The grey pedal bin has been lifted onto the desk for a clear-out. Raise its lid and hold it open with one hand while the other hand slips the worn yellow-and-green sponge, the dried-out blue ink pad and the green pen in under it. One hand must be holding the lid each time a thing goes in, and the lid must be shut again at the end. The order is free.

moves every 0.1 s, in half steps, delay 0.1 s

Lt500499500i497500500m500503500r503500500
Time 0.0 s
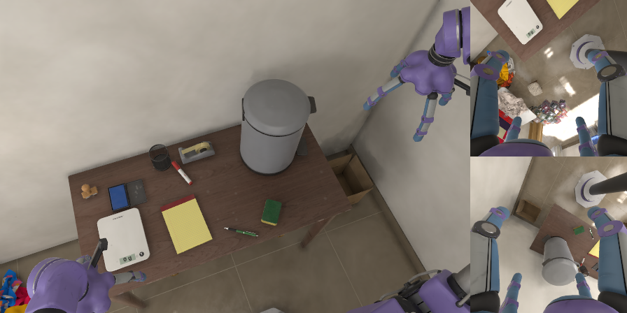C563 R620705396500600500400500491196t500390679i609500679m500609679r391500679 L416749270500600500587500549195t500610679i610500679m500390679r390500679

Lt500496501i492500502m500508502
Lt500482505i486500504m500514504r504500500
Lt500482506i486500504m500514504r505500501
Lt500485504i486500503m500514503r505500501
Lt500492502i486500503m500514503r505500501
Lt500495500i486500502m500513502r505500500
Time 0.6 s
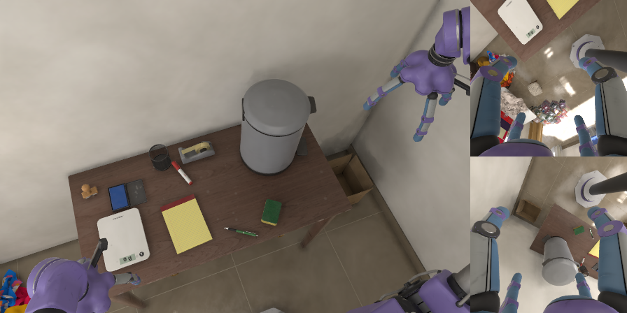C563 R621705396500600500400500491196t500390679i609500679m500609679r391500679 L416749270500600500587500549161t500589685i591500683m500409683r398500680

Lt500495500i486500502m500511501r504500500
Lt500495500i486500501r504500500
Lt500494499i486500500m500505499r505500500
Lt500495499i486500500m500505499r505500500
Lt500494499i486500499m500505499r505500500
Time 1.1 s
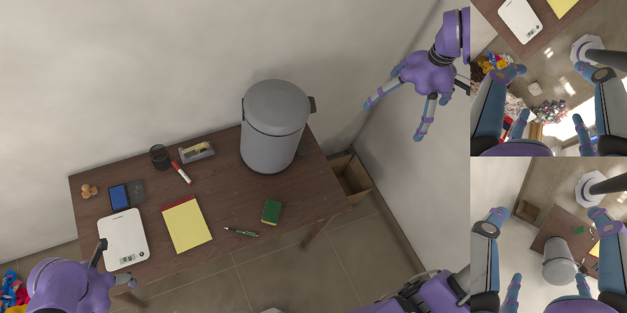C563 R621705396500600500400500491196t500390679i609500679m500609679r391500679 L416749270500600500587500549138t500580684i569500685m500423684r405500680

Lt500492499i486500499m500505499r505500500
Lt500491498i486500498m500505499r505500499
R500510498498500502500 L498504502502502498500t500491498i486500498m500505499r504500500
R505548494491498513500 L493522507509512493500t500491497i486500497m500505499r504500499
R509584489483496524500 L486540515517522488500t500491497i486500497m500504499
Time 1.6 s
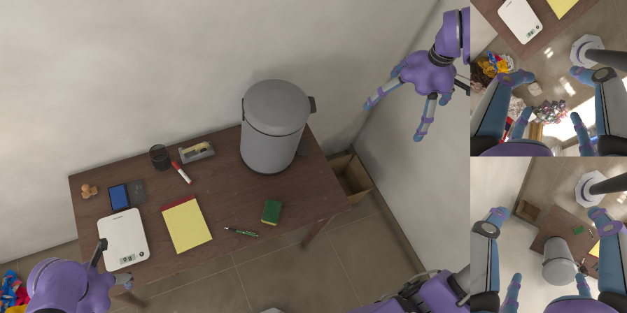C563 R621707396499600499400498491196t500390679i609500679m500609679r391500679 L416749271501600501588498547117t500568682i548500683m500431683r412500679

R506600484481496530500 L486550519521524486500i487500496m500504498
R498598482481496530500 L488552521521524486500i487500496m500504499r501500500
R490592479481496530500 L492554521523524488500i487500495m500504498
R486588479483496532500 L495558526525524488500i487500494m500504498
R478576478485494533500 L499562528525522488500i488500494m500504498
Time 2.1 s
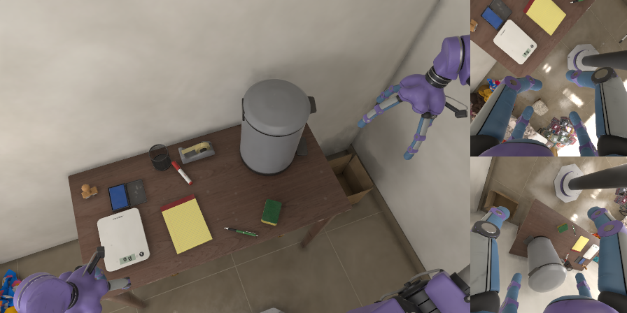C563 R619732391472594481405469490196t500390679i609500679m500609679r391500679 L413763277516597520595479524103t500560679i527500677m500438680r415500679

R472568477487494531500 L501566528525518488500i488500494
R466560478487494531500 L507564531527518491500i488500493
R460552478489494533500 L511558533527520493500i489500493
R457546484491496533500 L513538533526522497500i489500493
R455540489494496536500 L515514534526522503500i489500492
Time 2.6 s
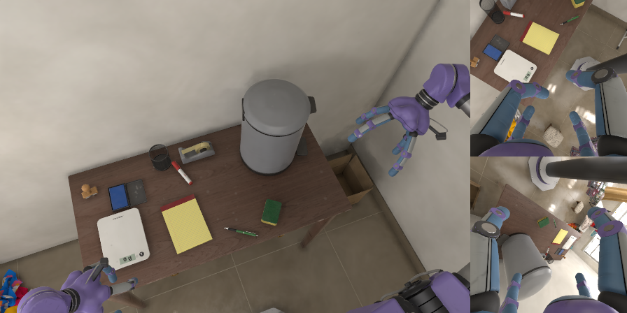C563 R610747385447579469419442490196t500390679i609500679m500609679r391500679 L415779285530588538595467499100t500560679i509500667m500440679r415500679

R452528495498498536500 L513496535527522507500i490500492
R451514505502498536500 L508490537529520507500i490500491
R454500517509502535500 L504486539529518509500i491500491
R457486528513504533500 L500486536529518511500i491500491
R464476539515508532500 L504484541533516509500i491500490
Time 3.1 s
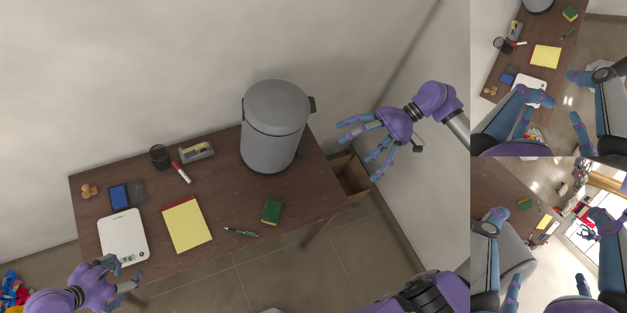C563 R597751386425559469442420487196t500390679i609500679m500609679r391500679 L418777295534578552594477474100t500560679i494500654m500440679r415500679

R471470547517512532500 L506486543534512505500i492500490
R475472550515514532500 L505494535531514509500i492500490
R479476550513516531500 L500502522527516515500i493500490
R485482553509518533500 L488506517522518520500i493500490
R495488554503520534500 L478508516520516524500i494500489
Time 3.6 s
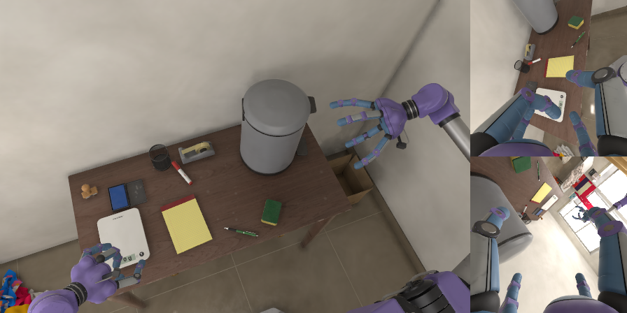C563 R589744397409538484465408481196t500390679i609500679m500609679r391500679 L418775304535566566590496456100t500560679i481500638m500440679r415500679

R502492557501520534500 L470510517519514528500i494500489
R510498559499518532500 L466512517517512530500i495500489
R514502560497518532500 L464510518517512530500i496500490
R512508560495518534500 L462510518517510530500i498500493
R512514560495518534500 L462512518515510532500i499500494
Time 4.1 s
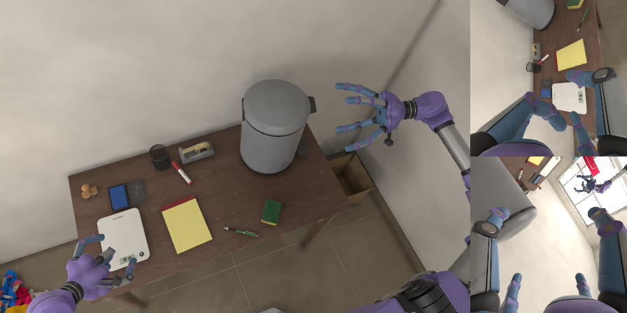C563 R590741412400509499491401486196t500390679i609500679m500609679r391500679 L410777308528563573580527446100t500560679i474500622m500440679r415500679

R510520557493518533500 L464512520515510532500i500500495
R505526555491516533500 L462514522513510531500i501500496
R499530552489516531500 L460516520513508533500i501500496
R495534548489514529500 L462516522513508533500i501500497
R492532537489510527500 L464514520511508533500
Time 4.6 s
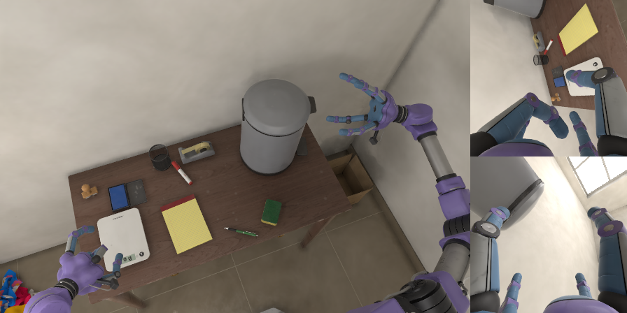C563 R592747428403481514518402493196t500390679i609500679m500609679r391500679 L399781314517560578562555444100t500560679i474500615m500440679r415500679

R492522523492506517500 L477510514506504521500i500500499
L491504505
L500500500500500502500
L500500500
hold
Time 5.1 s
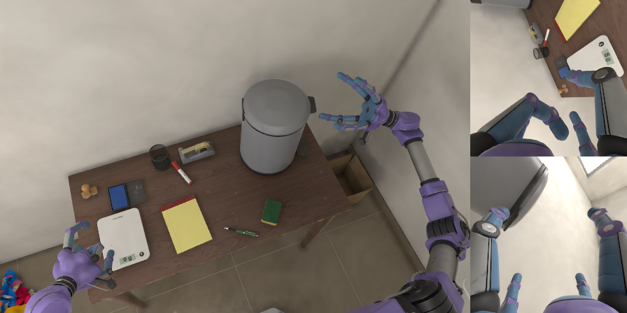C563 R591750432406472518528404497196t500390679i609500679m500609679r391500679 L395782316512559580552565444100t500560679i474500613m500440679r415500679

Lr514500501
Lr509500502
Lr505500503
Lr514500500
hold
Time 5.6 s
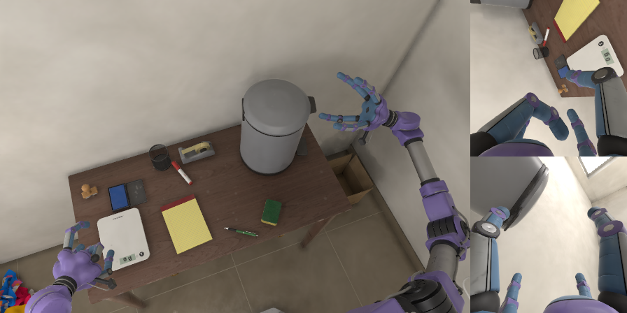C563 R591750432406472518528404497196t500390679i609500679m500609679r391500679 L395782316512559580552565444100t500560679i474500613m500440679r424500681

Lr514500499
Lr514500498
Lr513500498
Lr513500497
Lr513500497
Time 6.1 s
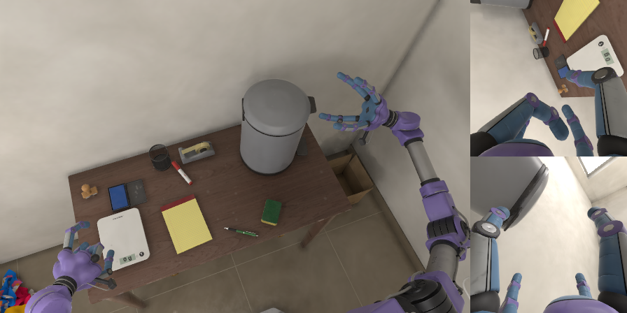C563 R591750432406472518528404497196t500390679i609500679m500609679r391500679 L395782316512559580552565444100t500560679i474500613m500440679r448500679

Lr513500496
Lr513500496
Lr512500495
R498500502 Lr512500495
R485504505502502504500 L489506507503502510500r512500495
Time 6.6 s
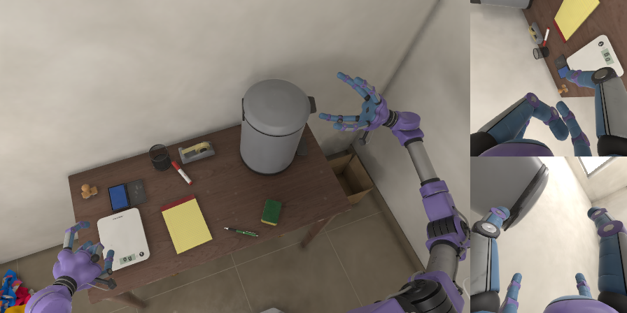C563 R591750432406472518528404497196t500390679i609500679m500609679r391500679 L395782316512559580552565444100t500560679i474500613m500440679r467500672

R471506507501502506500 L477512514506506521500r511500494
R465506509503502508500 L470516519505508527500r511500494
R471500509503502506500 L470516521505506527500r510500495
R483492506502502504500 L470518521505506529500r509500496
R496482502502500504500 L470520521503506528500r508500496
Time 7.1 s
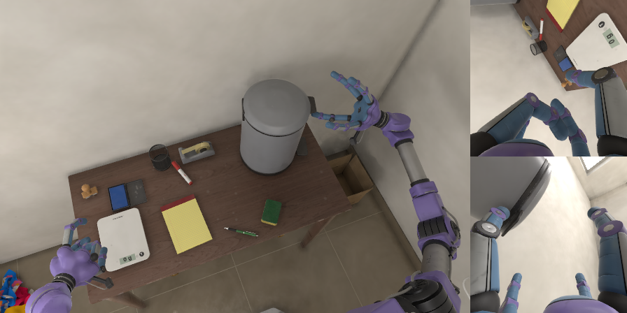C563 R584750434408466519533406494196t500390679i609500679m500609679r391500679 L388786320505557582536576445100t500560679i474500613m500440679r484500664

R502472498504498504500 L470522521501506528500r508500496
R504462500504496504500 L470524523501506528500r508500496
R500446500503496506500 L470528523501506528500r508500496
R496432498505496511500 L472528523499506528500r508500496
R492426497505496511500t500502501 L476530524497506528500r508500496
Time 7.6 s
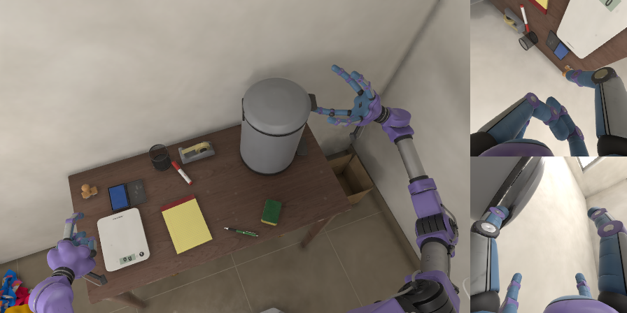C563 R584740433409462516538408493196t500389678i609500679m500609679r391500679 L380792326496556583511582444100t500560679i474500613m500440679r496500658

R488420497505494513500t500503501 L475530526495506528500r508500495
R482420496507494515500 L477532528495506528500r508500495
R476424496506496517500 L479534528495506528500r507500494
R470426497504496517500t500503501 L483536528493508527500r507500494
R466428497504496517500 L485534529491508525500r507500494
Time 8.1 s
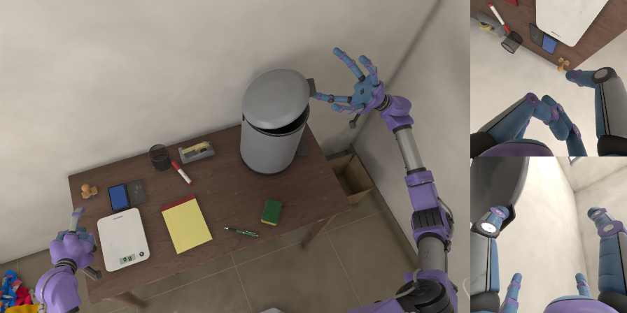C563 R580719432414451509549413490196t500389678i609500679m500609679r391500679 L373801333488558581486580441100t500560679i474500613m500440679r508500651

R458432496504496517500t500503501 L487534531489508525500r507500495
R452436495504496517500 L491534531489510525500r507500495
R444440496504496519500t500503501 L495534534489512525500r507500494
R440446498504496519500 L497536534488512523500r507500493
R434454497502498518500 L499534534488512523500r507500492
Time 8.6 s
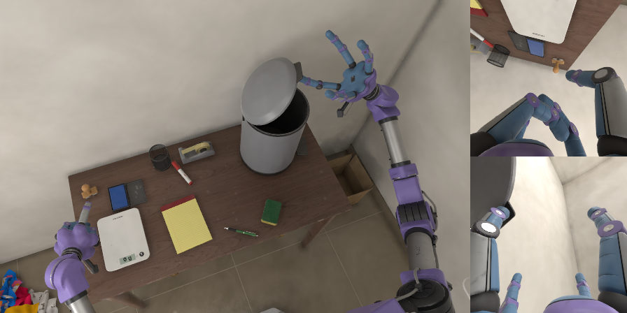C563 R567702431422438503561422489196t500391679i609500679m500609679r391500679 L370810342483562577462568437100t500560679i474500612m500440679r515500646

R430460495500498516500 L503534532486512521500r507500492
R430468495501498514500 L507534533486514521500
R434474497501498512500 L509532535486516519500
R440484498499500510500t500500501 L513534535486516519500
R446488499499500508500t500499500 L515532536486516519500
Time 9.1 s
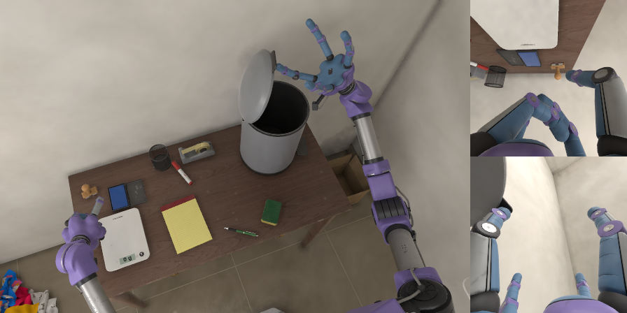C563 R550692430430428501571431489196t500392679i609500679m500609679r391500679 L372820351481567571442551436100t500560679i474500612m500440679r516500645

R456490498499500506500 L519530534484516517500
R460494498497500506500 L519528534484518517500
R466498499498500504500t500499499 L519528534484518515500
R470498499500500504500 L519528532484518515500
R474498499 L519524532484520515500
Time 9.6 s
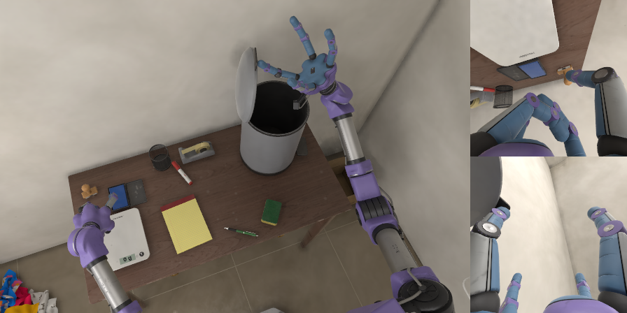C563 R539690430434425502575435490196t500391679i609500679m500609679r391500679 L376828360482574565426533441100t500560679i474500612m500440679r516500645

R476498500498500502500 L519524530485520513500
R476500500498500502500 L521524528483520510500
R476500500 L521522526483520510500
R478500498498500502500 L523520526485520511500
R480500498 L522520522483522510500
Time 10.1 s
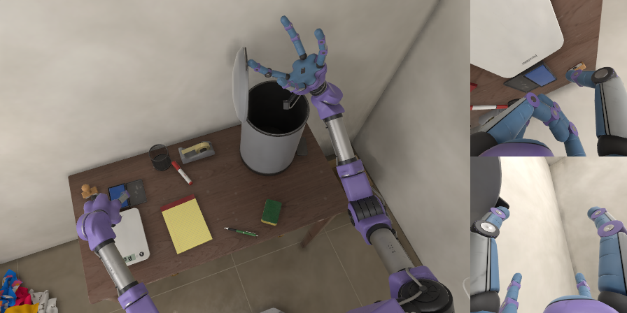C563 R533690429436423502576436491196t500390679i609500679m500609679r391500679 L382834367485581557413516454100t500560679i474500612m500440679r516500645

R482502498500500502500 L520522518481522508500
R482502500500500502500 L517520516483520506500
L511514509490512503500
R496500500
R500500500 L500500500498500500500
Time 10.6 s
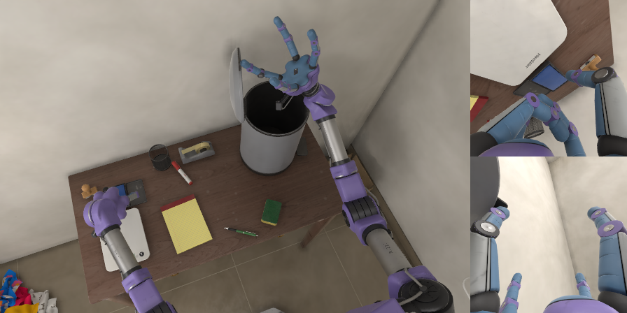C563 R529690429437422503577437491196t500390679i609500679m500609679r391500679 L386839371489587548406506467100t500560679i474500612m500440679r516500645

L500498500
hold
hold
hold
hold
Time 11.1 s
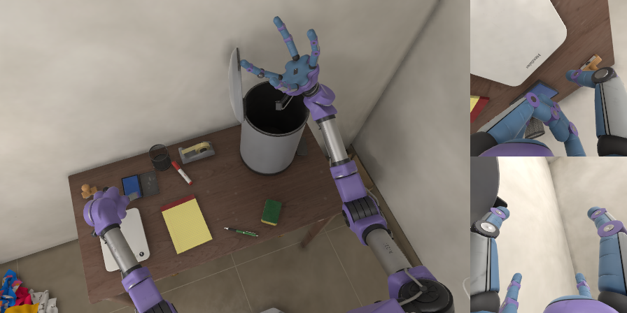C563 R529690429437422503577437491196t500390679i609500679m500609679r391500679 L386839371489587547406506467100t500560679i474500612m500440679r516500645

L518512520504502502500
L536524540508504503500
L549530549508504505500
L544528547508504505500
R500500500 L533530533506502503500
